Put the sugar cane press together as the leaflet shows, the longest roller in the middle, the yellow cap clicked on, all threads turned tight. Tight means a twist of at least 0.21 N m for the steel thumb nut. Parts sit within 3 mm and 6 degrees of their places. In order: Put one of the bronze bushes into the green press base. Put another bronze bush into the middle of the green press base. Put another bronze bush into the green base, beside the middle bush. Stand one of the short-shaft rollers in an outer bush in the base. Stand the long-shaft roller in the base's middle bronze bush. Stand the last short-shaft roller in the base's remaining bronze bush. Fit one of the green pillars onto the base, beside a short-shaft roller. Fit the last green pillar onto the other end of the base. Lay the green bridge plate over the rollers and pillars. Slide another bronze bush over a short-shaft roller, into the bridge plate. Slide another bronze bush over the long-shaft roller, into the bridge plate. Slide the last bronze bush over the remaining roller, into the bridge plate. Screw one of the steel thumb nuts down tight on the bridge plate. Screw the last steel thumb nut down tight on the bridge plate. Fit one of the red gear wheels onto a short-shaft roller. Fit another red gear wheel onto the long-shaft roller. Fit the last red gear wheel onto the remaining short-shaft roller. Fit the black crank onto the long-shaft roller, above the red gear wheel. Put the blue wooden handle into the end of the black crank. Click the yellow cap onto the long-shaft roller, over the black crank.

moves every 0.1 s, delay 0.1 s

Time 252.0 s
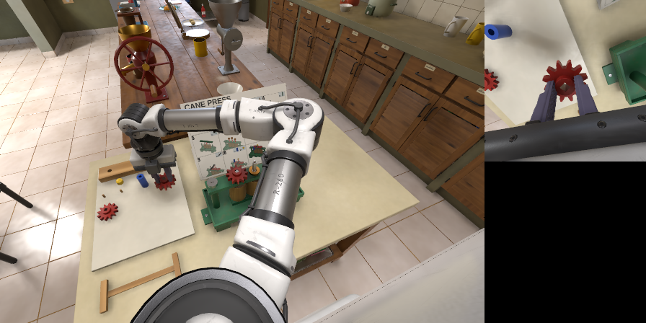C549 R442632349499600501599500515027e530562328 E478549

R546466502500508499500
R546466502500508500500
R547469502500508500500
R549472502500508500500
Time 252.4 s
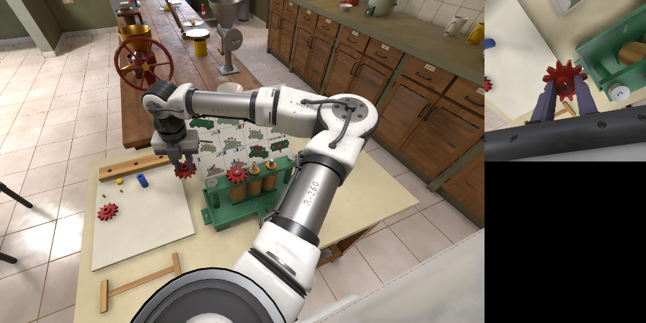C549 R461618349500600500600500504027e546554318 E478549

R551477502500508499500
R554482503499508499500
R555488503499508500500
R556492503500508500500
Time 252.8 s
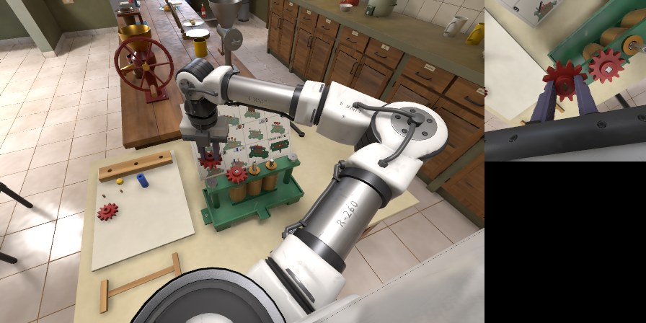C549 R482608350500600500600500492027e559550304 E478549

R555496503500508500500
R551500503500508500500e522507469
R539505502500506500500e516509477
R525508501500504499500
